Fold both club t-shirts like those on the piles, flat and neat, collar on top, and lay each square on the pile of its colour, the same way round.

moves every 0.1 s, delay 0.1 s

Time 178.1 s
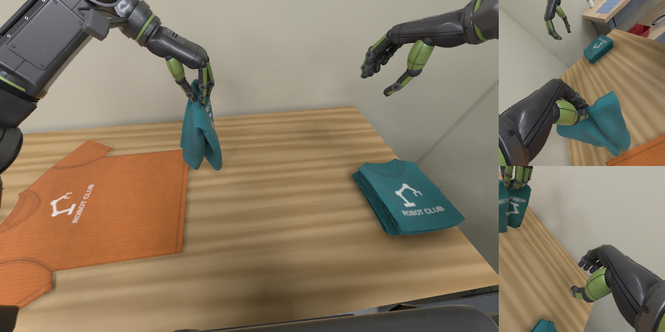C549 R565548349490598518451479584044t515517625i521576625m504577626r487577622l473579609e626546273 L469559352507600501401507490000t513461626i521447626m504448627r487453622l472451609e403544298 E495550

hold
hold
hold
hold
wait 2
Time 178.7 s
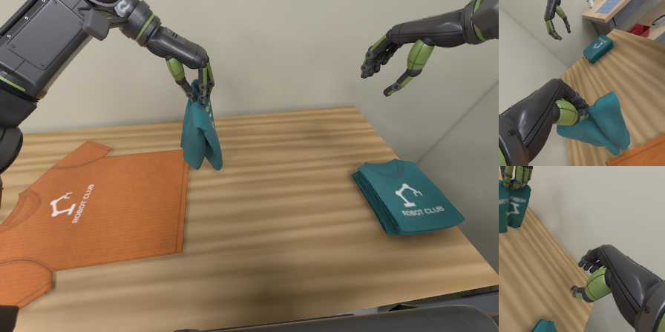C549 R565548349490598518451479584044t515517625i521576625m504577626r487577622l473579609e626546273 L469559352507600501401507490000t513461626i521447626m504448627r487453622l472451609e403544298 E495550

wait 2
L499498500500499500500
L500498502500498500500
L502499505500495499500
L503500507500493499500
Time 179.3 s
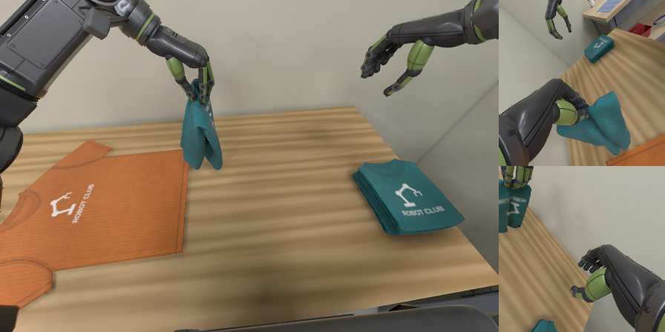C549 R565548349490598518451479584044t515517625i521576625m504577626r487577622l473579609e626546273 L469559353506600501401507489000t513461626i521447626m504448627r487453622l472451609e403544298 E495550

L503500510501491500500
L504499513501488500500
L506499516501485499500
L506500519501484499500
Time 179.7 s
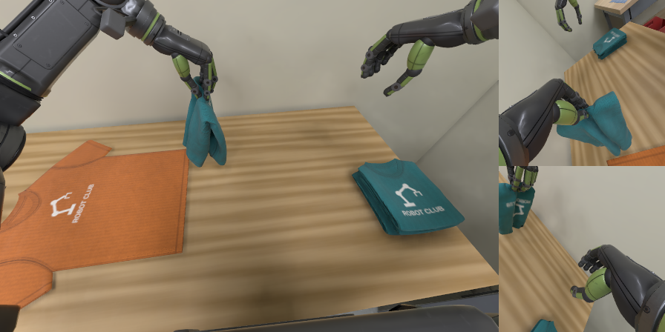C549 R565548349490598518451479584044t515517625i521576625m504577626r487577622l473579609e626546273 L471559358507600502403507475000t513461626i521447626m504448627r487453622l472451609e404543299 E495550

L506501520501483499500
L507501520501482499500
L507501519501481499500e507492503
L506501519501481499500
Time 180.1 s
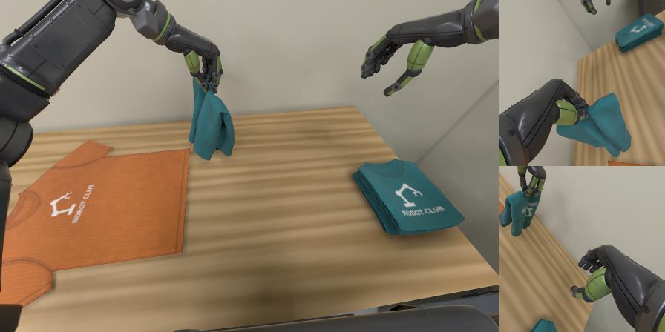C549 R565548349490598518451479584044t515517625i521576625m504577626r487577622l473579609e626546273 L474560367507600504413509452000t513461625i521447626m504447627r487453622l472451609e407542300 E495550

L505501518501481499500
L506501517501481499500
L505502517501481500500
L505503517501482500500
